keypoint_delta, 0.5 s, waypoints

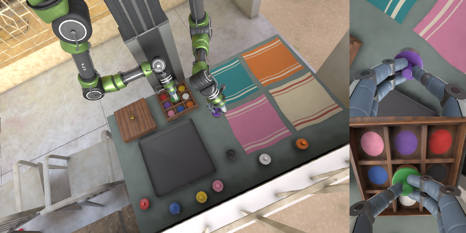R -214 1011 558, 0 100 0, -45 0 89, 4, tips 0 -14 145, 12 8 146, -12 7 145. L 17 954 423, 0 100 0, 81 0 -59, 4, tips 0 13 145, 12 -9 146, -12 -7 146. Base. Camera 1081, -19 90 38, 98 20 0

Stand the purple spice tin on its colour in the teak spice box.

R500509500499500504503500496t500509497i500490496m500492497 L500500500496500503503500497t500489496i500510496m500510495 B500500500
